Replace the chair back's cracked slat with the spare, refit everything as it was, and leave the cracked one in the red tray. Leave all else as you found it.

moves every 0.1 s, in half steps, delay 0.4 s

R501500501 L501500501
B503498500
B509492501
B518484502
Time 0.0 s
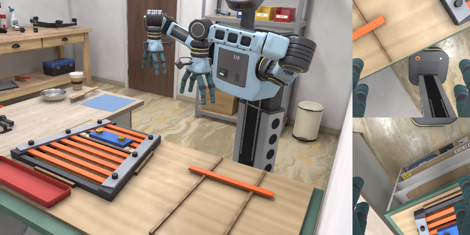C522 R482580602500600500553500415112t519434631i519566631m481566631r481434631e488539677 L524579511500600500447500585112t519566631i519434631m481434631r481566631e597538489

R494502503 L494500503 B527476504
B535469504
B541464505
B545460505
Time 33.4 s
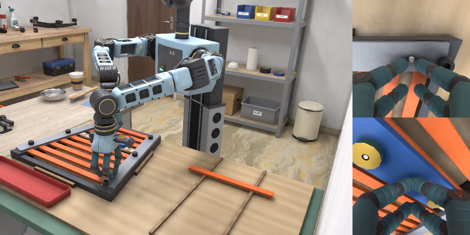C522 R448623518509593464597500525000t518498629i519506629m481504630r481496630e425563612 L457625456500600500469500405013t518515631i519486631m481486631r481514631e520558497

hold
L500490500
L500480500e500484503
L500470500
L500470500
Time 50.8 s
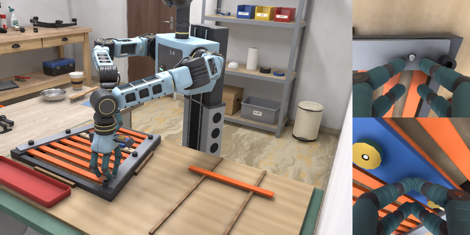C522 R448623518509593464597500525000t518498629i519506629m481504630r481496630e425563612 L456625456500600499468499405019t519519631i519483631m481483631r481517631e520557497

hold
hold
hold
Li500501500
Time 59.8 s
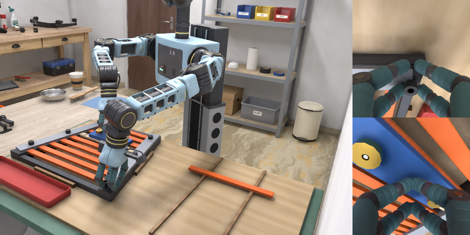C522 R448623518509593464597500525000t518498629i519506629m481504630r481496630e425563612 L461626443483599505469499405000t519509628i519494628m481485630r481514630e522562496

hold
Lt500499500i500501500m500507498r500493498
Lt500494498i500509496m500514495r500486494e499510499
Re500504500 Lt500491496i500513494m500518493r500482492
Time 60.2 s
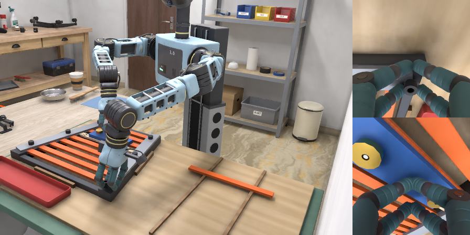C522 R448623518509593464597500525000t518498629i519506629m481504630r481496630e425563612 L461626443483599505469499405000t519510629i519493628m481485630r481514630e522562496

Le500528500
Lt500496498i500507497m500516493e500528500
Lt500502501i500497501m500506498r500493498e500532500
Lt500506502i500492502m500501499r500498499e500532500
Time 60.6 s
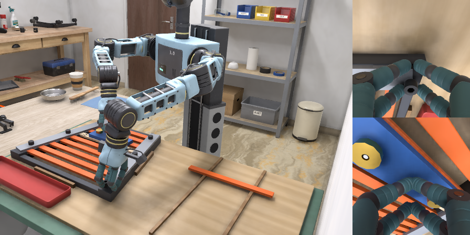C522 R448623518509593464597500525000t518498629i519506629m481504630r481496630e425563612 L461626443483598505469499405000t519509629i519494628m481485630r481514630e522563496

Re499510499 L497500500i500492502e499580504
Lt500502501i500498501m500506498r500494498e495590506
Lt500494498i500508497m500514495r500486495e495592509
Lt500491496i500511495m500517493r500482492e489576512
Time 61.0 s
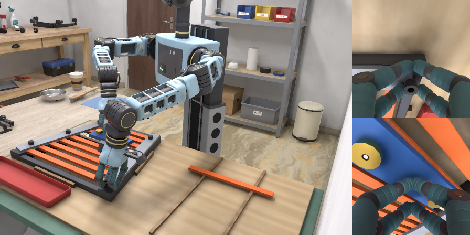C522 R448623518509593464597500525000t518498629i519506629m481504630r481496630e425562612 L461626443483599505469499405000t519509628i519495627m481485630r481514630e522563496

Rt500535469 Le486556512
Lt500496498i500508496e483540512
Lt500502501i500498501m500506498r500493497e479534513
Lt500506503i500492503m500501500r500499500e476530516
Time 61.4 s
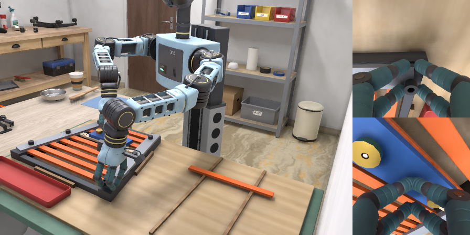C522 R448623518509593465597501525000t519498629i519506629m481504630r481496630e425562612 L461626443484599505467499406001t519509629i519492628m481486630r481514630e522571496

L501488501
L501466501t500501501i500499501m500507498r500493498
L510458504487516505500t500494497i500509496m500514494r500486494e527524498
L522464512471540511500t500491496i500514494m500518493r500482492e576556495
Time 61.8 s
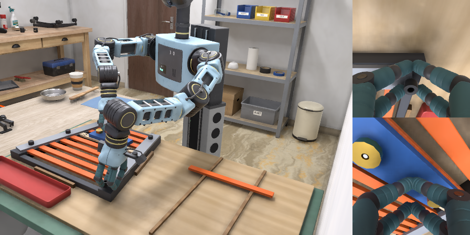C522 R448623518509593464597500525000t519498629i519506629m481504630r481496630e425562612 L461626443483598505469499405000t519509628i519495627m481485630r481514630e519579498

L537476521454564517500i500511495m500517493e622578496
L553486531437584518500i500507497m500516493r500484493
L564494540424598514500t500502501i500496502m500506498r500494498
L567500546415602505500t500506502i500492503m500501500r500499500e696524528
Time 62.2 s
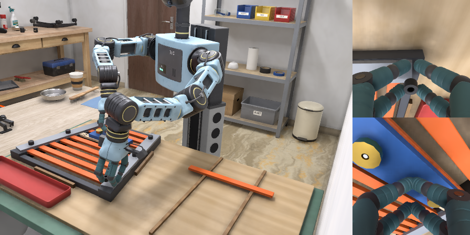C522 R448623518509593464597500525000t519498629i519506629m481504630r481496630e425562612 L462621443482598502465496407000t519509629i519494627m481486630r481513630e518582499

L564502549414598498500e688498539
L560504551408596490500t500501500i500499500m500506497r500493497e663506560
L560506551400594483500t500494497i500509496m500514494r500486494e647520583
L564512546393588474500t500490496i500513494m500517492r500483492e631536606
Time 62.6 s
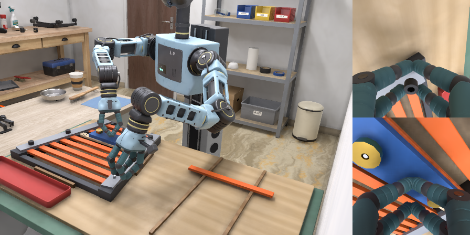C522 R448623518509593464597500525000t519498629i519506629m481504630r481496630e425562612 L472619447467591474427458447000t519510629i519493628m481486630r481514630e551595501

L568520542387580468500m500516493
L559532534390568465500t500497499i500505498m500514494r500486494
L543542524398556465500t500504502i500495502m500504499r500496499e565544618
L526546516424538473500t500506503i500492503m500501500r500499500e524560603
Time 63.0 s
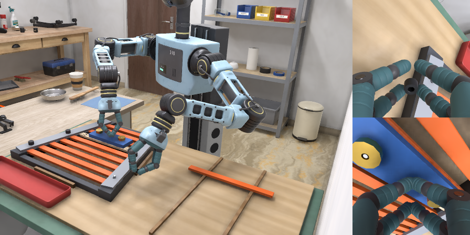C522 R448623518509593464597500525000t519498629i519506629m481504630r481496630e425562612 L481620453453575453413451508000t519509628i519494627m481486630r481513630e571596508

L512546508t500505502m500501500e497564579
L502536504t500500499i500500499m500507498r500493497e485550551
L499528501t500492497i500510496m500514494r500485494e485532530
L499520501t500491496i500514494m500517492r500483492
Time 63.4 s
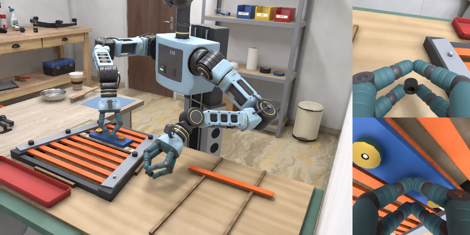C522 R448623518509593464597500525000t519498629i519506629m481504630r481496630e425562612 L490624458443549434421489560000t519509629i519494627m481486630r481514630e587602527

L499514501i500511496m500516493
L497508500500500500500t500497499i500505498m500514494r500486494
Lt500504502i500495502m500504499r500496499
Lt500506502i500492503m500501500r500499500
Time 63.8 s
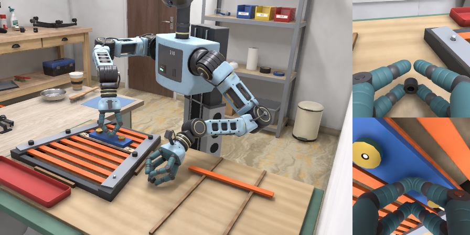C522 R448623518509593464597500525000t519498629i519506629m481504630r481496630e425562612 L491629458441544432424500565000t519508628i519494627m481486630r481513630e586611537

Lt500506503i500491504m500500501r500501501
Li500493503m500501501
hold
Lt500499500
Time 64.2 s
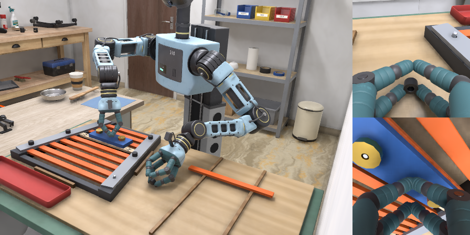C522 R448623518509593464597500525000t519498629i519506629m481504630r481496630e425562612 L491631458441543432424500565000t519510629i519494628m481486630r481513630e586612538

Lt500499500m500502500r500498500
L499498501
Lm500502500
Lm500503499
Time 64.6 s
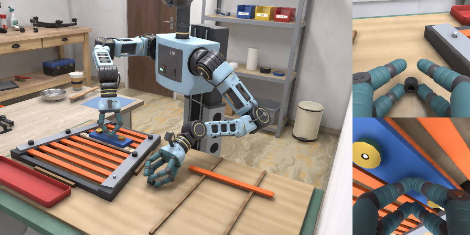C522 R448623518509593464597500525000t519498629i519506629m481504630r481496630e425562612 L490631458441543432424500565012t519515631i519486631m481485632r481515631e586612538

L497500500r500497500
Lr500497499
hold
hold
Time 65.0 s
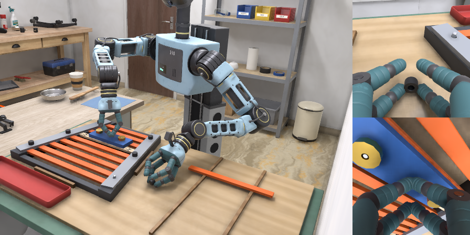C522 R448623518509593464597500525000t519498629i519506629m481504630r481496630e425562612 L491630458441543432424500565011t519514631i519486631m481485632r481515632e586612538

Lm500503499r500497499
hold
L497502500
L497504500r500496499
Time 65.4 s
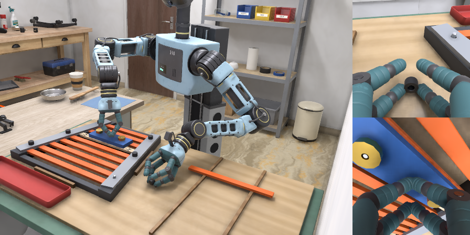C522 R448623518509593464597500525000t519498629i519506629m481504630r481496630e425562612 L490630458441543432424500565011t519514631i519486631m481486632r481514632e586612538

L497506500m500503498r500496498e495508509
L500506500e495510509
Lm500504498e496508507
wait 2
L497500500
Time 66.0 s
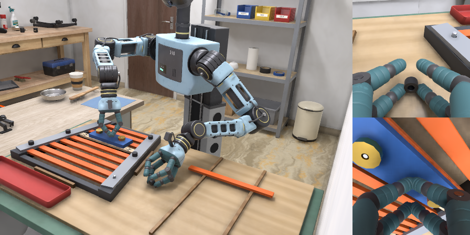C522 R448623518509593464597500525000t519498629i519506629m481504630r481496630e425562612 L490631458441543432424500565011t519514631i519486631m481486632r481514632e585612539

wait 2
Lt500508500i500492500m500496499r500505499
Lm500494499r500506499
Lm500493499r500507499
Li500497500m500495501r500505501
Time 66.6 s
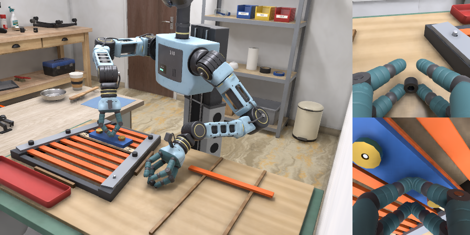C522 R448623518509593464597500525000t519498629i519506629m481504630r481496630e425562612 L490631458441543432424500565011t519514631i519486631m481486631r481514631e585613539

hold
hold
hold
hold
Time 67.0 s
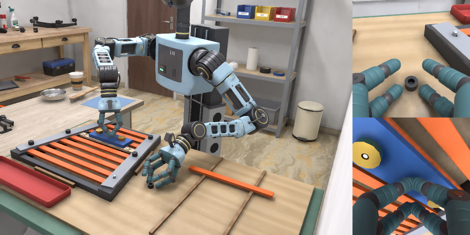C522 R448623518509593464597500525000t519498629i519506629m481504630r481496630e425562612 L490631458441543432424500565027t519521631i519479631m481480630r481520630e585613539

L499478501
L497458500504500496500
L493460496525500479500
L487476491548500460500
L484490488565500446500
L481496488570502437500
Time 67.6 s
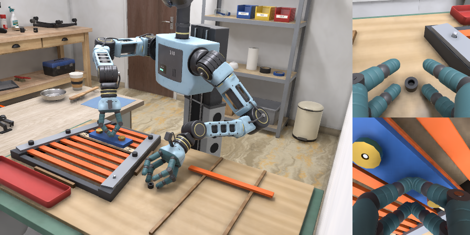C522 R448623518509593464597500525000t519498629i519506629m481504630r481496630e425562612 L490630458441544432424500565027t519522631i519479631m481478631r481522631e585613539

L486494489569502438500e423358354
L498492484561498444500e410402394
L505492480555496450500e400464434
L501494482551496455500e381512457
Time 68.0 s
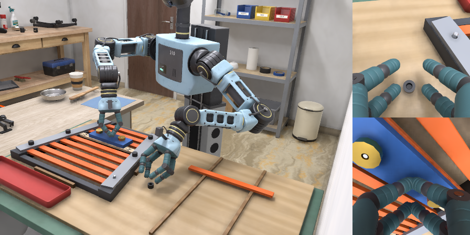C522 R448623518509593464597500525000t519498629i519506629m481504630r481496630e425562612 L488627457453571447424499565027t519522631i519479631m481478631r481522631e583603523

L491496489547500459500
L483496495541502465500
L484496499530502474500
hold
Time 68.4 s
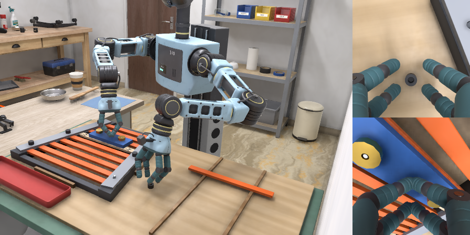C522 R448623518509593464597500525000t519498629i519506629m481504630r481496630e425562612 L488627455480595476424500565027t519522631i519479631m481478631r481522631e569587503

hold
hold
hold
hold
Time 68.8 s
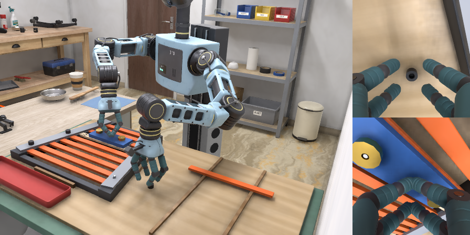C522 R448623518509593464597500525000t519498629i519506629m481504630r481496630e425562612 L487627454499600499424500565027t519522631i519479631m481478631r481522631e548590498

L496504493500490500500
L494510489500482500500
L494518489
L497522494500490500500
L499526499
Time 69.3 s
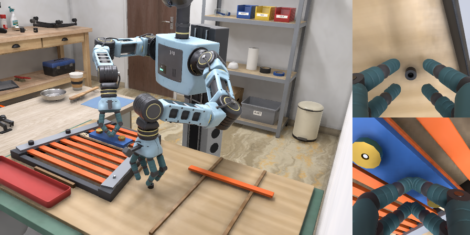C522 R448623518509593464597500525000t519498629i519506629m481504630r481496630e425562612 L487627455500600499424501565027t519522631i519479631m481478631r481522631e547590498

L499528499
L499526499
L499522501
L499514501
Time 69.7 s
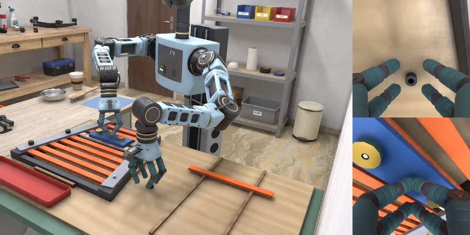C522 R448623518509593464597500525000t519498629i519506629m481504630r481496630e425562612 L486629453500600500419500559027t519522631i519479631m481478631r481522631e546590498

L499510501
hold
hold
hold
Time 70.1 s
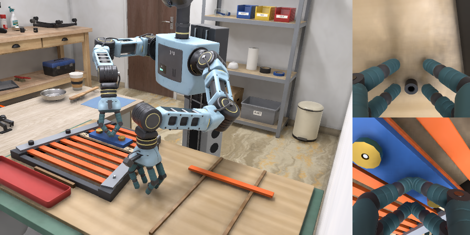C522 R448623518509593464597500525000t519498629i519506629m481504630r481496630e425562612 L486634453500600500419500558027t519522631i519479631m481478631r481522631e546592499

hold
Lt500495500i500505500m500505500r500495500
L501498501
L501500501t500494500i500505500m500505500r500495500
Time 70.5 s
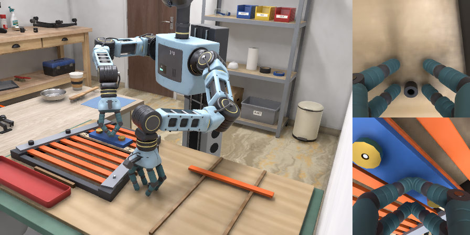C522 R448623518509593464597500525000t519498629i519506629m481504630r481496630e425562612 L486635453500600500419500558027t519522631i519479631m481478631r481522631e546592499

Lt500499500i500501500m500501500r500498500
L499502501t500495498i500506498m500507498r500493498
Lt500492497i500512496m500512496r500488496
Lt500491496i500514494m500515494r500485494
Lt500494498i500510496m500513495r500487495
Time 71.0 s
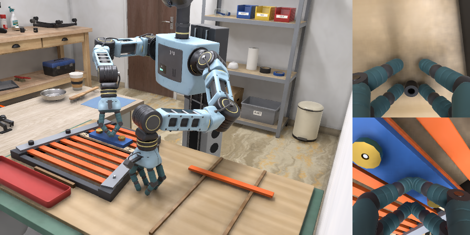C522 R448623518509593464597500525000t519498629i519506629m481504630r481496630e425562612 L487634453500600500419500558017t519516631i519483631m481483631r481517631e546592499

hold
hold
Lt500506503i500491504m500501500r500499500e494508503
Lm500501501r500499501e492516506
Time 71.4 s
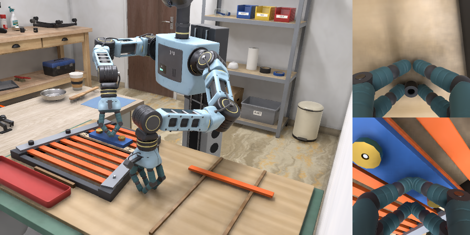C522 R448623518509593464597500525000t519498629i519506629m481504630r481496630e425562612 L487635453500600500419500558000t519508628i519494627m481485631r481515631e546592499

Le486522509
L500498500
L500492500r500497500
L500486500492500506500m500503499r500497499
L501480501481500515500r500496499e544508509
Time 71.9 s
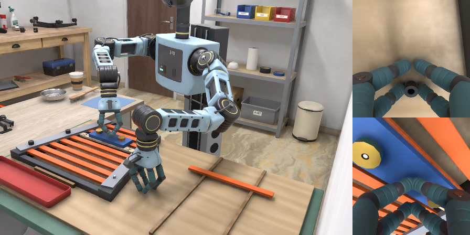C522 R448623518509593464597500525000t519498629i519506629m481504630r481496630e425562612 L487635453500600500419500558006t519512630i519490629m481484631r481516631e546593499

L504478504464500527500m500504499e584510519
L506480508449500537500r500496498e618504529
L507482513435500546500m500504498e640502547
L505484518428502550500m500505498r500495498e639516568
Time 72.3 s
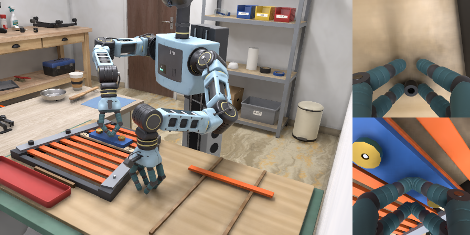C522 R448623518509593464597500525000t519498629i519506629m481504630r481496630e425562612 L487633453499600499419500558012t519514631i519486631m481484632r481516632e545595500

L505488521425502553500e622542595
L508492521424502555500e599568620
L512496514435500546500m500505498r500495498e570572621
L513498509453500533500m500506498e540564603
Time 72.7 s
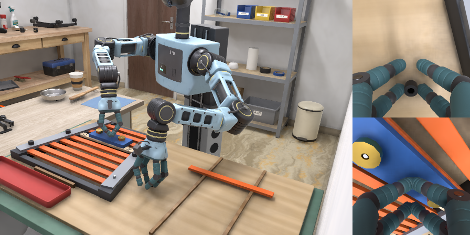C522 R448623518509593464597500525000t519498629i519506629m481504630r481496630e425562612 L487630453481595473418500558012t519514631i519486631m481484632r481515632e562596504

L513496501467498524500r500494498e492588608
L511498500474498516500e417638647
L504506504479498513500m500506498e357652673
L497512509483500512500e352618657
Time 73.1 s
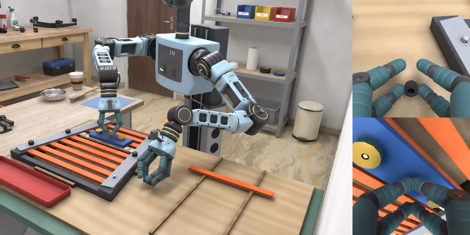C522 R448623518509593464597500525000t519498629i519506629m481504630r481496630e425562612 L487628455456567440419500559012t519514631i519486631m481485631r481515631e579605521

L493514510482500513500m500507498r500493498e381568627
L496516510476500516500e428532600
L500514508472500518500e467514579
L503510506476498516500e486506558
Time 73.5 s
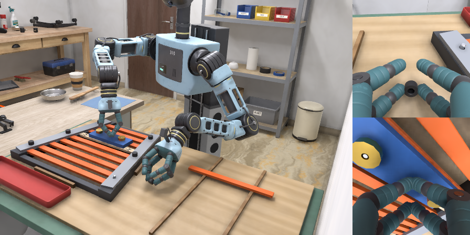C522 R448623518509593464597500525000t519498629i519506629m481504630r481496630e425562612 L490627455449550429419500558012t519514631i519486631m481485631r481515631e572623542

L502508504483498512500e493502537
L500506503m500508497r500492497e494500521
hold
hold
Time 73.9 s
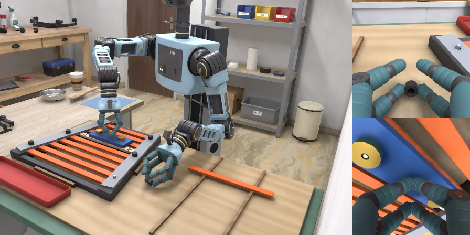C522 R448623518509593464597500525000t519498629i519506629m481504630r481496630e425562612 L489628457445536425419500559012t519514631i519486631m481485631r481515631e557632560

hold
L497504500497500503500
L499506501494500503500m500508497r500492497e496500510
L499508501493500504500e493502516
